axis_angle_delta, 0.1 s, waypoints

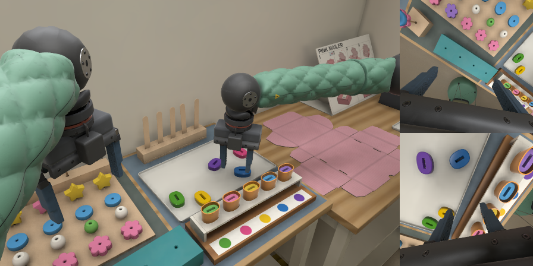R 768 -241 113, 0 0 -100, -97 -26 0, 54. L 858 125 273, 0 0 -100, 0 -100 0, 110. Camera 519 324 601, 45 -71 -54, -85 -53 -1

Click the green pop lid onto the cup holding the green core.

right position: 3.8 3.2 -1.1; rotation: 0.00 -0.02 1.00 13.9
left position: 0.0 0.0 0.0; rotation: -0.82 -0.57 -0.02 0.1
